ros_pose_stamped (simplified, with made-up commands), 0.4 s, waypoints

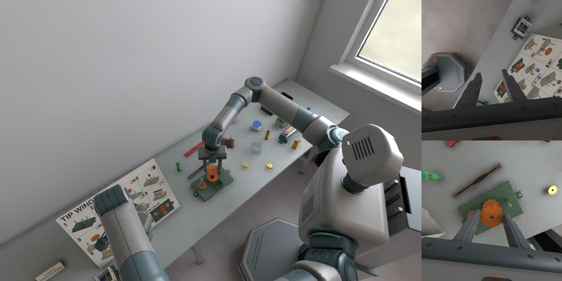R 555 -100 114, 0 0 -100, -92 -40 0, 57. L 640 338 311, -1 0 -100, 99 16 -1, 50. Base. Camera 337 460 1077, 24 -59 -77, -93 -36 -1
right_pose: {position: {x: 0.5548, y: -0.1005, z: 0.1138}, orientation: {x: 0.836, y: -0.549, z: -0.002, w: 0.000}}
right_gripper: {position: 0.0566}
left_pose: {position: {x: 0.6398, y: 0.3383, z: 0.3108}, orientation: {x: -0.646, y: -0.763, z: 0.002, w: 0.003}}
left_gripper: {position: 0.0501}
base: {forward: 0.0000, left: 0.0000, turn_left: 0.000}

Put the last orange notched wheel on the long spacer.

right_pose: {position: {x: 0.5558, y: -0.1002, z: 0.1096}, orientation: {x: 0.836, y: -0.549, z: -0.002, w: 0.000}}
right_gripper: {position: 0.0507}
left_pose: {position: {x: 0.6398, y: 0.3381, z: 0.3109}, orientation: {x: -0.646, y: -0.763, z: 0.001, w: 0.003}}
base: {forward: 0.0000, left: 0.0001, turn_left: 0.000}
